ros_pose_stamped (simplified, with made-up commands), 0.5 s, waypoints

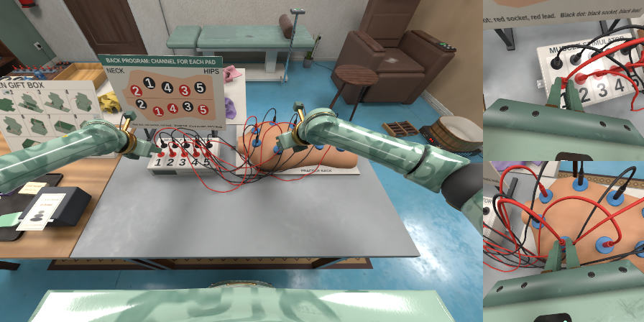R 573 -146 122, 51 25 -82, 44 -90 0, 10. L 566 318 95, 52 -23 -83, -41 -91 0, 10. Base. Head 0 53. Camera 131 0 594, 61 0 -80, 0 -100 0
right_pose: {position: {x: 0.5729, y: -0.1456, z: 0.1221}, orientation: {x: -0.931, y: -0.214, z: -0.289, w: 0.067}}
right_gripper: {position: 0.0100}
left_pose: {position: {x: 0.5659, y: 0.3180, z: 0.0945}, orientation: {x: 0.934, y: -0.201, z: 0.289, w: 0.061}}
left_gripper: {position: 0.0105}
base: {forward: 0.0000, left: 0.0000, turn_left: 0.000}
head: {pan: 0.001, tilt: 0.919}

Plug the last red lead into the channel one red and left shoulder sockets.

right_pose: {position: {x: 0.5732, y: -0.1448, z: 0.1114}, orientation: {x: -0.930, y: -0.214, z: -0.290, w: 0.067}}
right_gripper: {position: 0.0000}
left_pose: {position: {x: 0.5653, y: 0.3182, z: 0.0841}, orientation: {x: 0.934, y: -0.202, z: 0.289, w: 0.060}}
left_gripper: {position: 0.0000}
base: {forward: -0.0001, left: 0.0000, turn_left: 0.000}
